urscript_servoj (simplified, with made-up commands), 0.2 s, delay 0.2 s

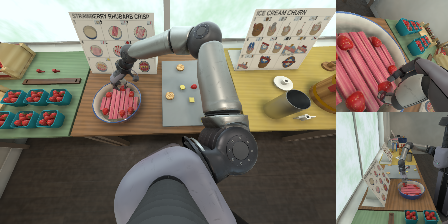R joints 108 23 55 84 -38 -37 -50, 524 39 79, -1 0 -100, 16 99 0, 12, tips 13 24 104, 13 59 105, 5 37 56, -8 35 50. Torso joints 712. Base. Head -26 67. Camera 104 -26 580, 35 -17 -92, -44 -90 0
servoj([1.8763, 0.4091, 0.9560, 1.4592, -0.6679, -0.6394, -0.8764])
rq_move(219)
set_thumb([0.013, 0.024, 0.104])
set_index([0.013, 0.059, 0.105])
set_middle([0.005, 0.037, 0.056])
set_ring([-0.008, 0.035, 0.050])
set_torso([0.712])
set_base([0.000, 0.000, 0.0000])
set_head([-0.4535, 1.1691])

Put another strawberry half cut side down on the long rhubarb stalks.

servoj([1.8696, 0.3918, 0.9593, 1.4400, -0.6669, -0.6335, -0.8742])
rq_move(255)
set_thumb([0.013, 0.028, 0.103])
set_index([0.014, 0.055, 0.105])
set_base([0.000, 0.000, 0.0002])
set_head([-0.4540, 1.1667])
